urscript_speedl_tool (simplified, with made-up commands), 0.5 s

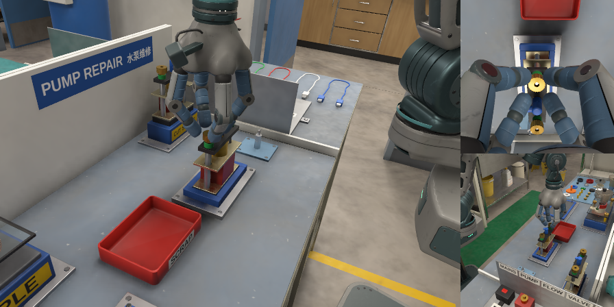R -13 257 486, 0 100 0, -35 0 94, 27, tips 0 -23 158, 23 0 157, 0 23 158, -23 0 157. Camera 408, 4 54 84, 100 -7 0

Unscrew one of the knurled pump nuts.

speedl(in_tool([0.000, -0.002, 0.007, 0.00, 0.00, 2.15]), a=5)
rq_move(211)
set_thumb([0.000, 0.000, 0.000])
set_index([0.000, 0.000, 0.000])
set_middle([0.000, 0.000, 0.000])
set_ring([0.000, 0.000, 0.000])
